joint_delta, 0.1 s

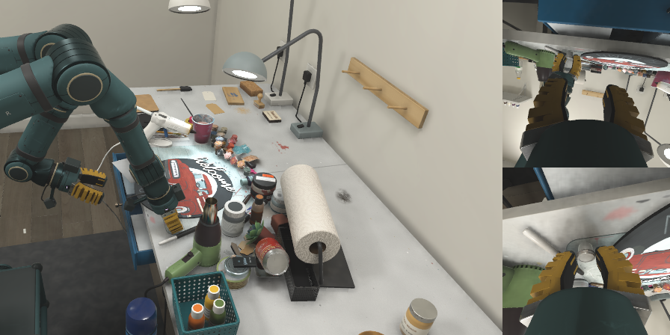R joints -15 66 -8 97 -94 15 100, 611 -49 24, 37 0 -93, 0 100 0, 29. L joints -30 76 -17 143 12 -97 5, 431 47 88, 91 -19 -38, 21 98 0, 52. Torso joints 110. Camera 382 -951 844, 36 75 -55, 93 -35 13

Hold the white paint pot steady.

R502511499493483498518499 L500500500499500501500498
